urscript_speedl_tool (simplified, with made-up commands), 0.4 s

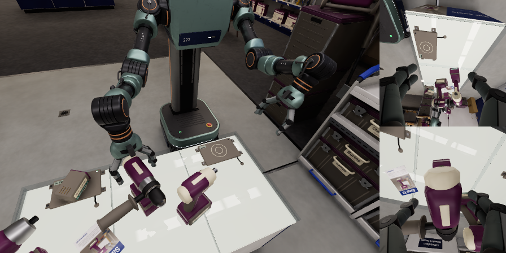R -158 526 315, 12 98 -14, 77 0 64, 96, tips 0 -57 146, 12 56 147, -12 56 146. L 321 469 508, -43 89 -15, 39 4 -92, 99, tips 0 59 145, 12 -57 147, -12 -57 146. Camera 746, 2 71 71, 100 -3 0

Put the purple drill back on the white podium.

right: speedl(in_tool([-0.013, 0.002, -0.177, 0.00, 0.00, 0.00]), a=5)
right: rq_move(34)
right: set_thumb([0.000, -0.017, 0.000])
right: set_index([0.000, 0.017, 0.000])
right: set_middle([0.000, 0.017, 0.000])
left: speedl(in_tool([0.000, 0.000, 0.000, 0.00, 0.00, 0.00]), a=5)
left: rq_move(54)
left: set_thumb([0.000, 0.000, 0.000])
left: set_index([0.000, 0.000, 0.000])
left: set_middle([0.000, 0.000, 0.000])
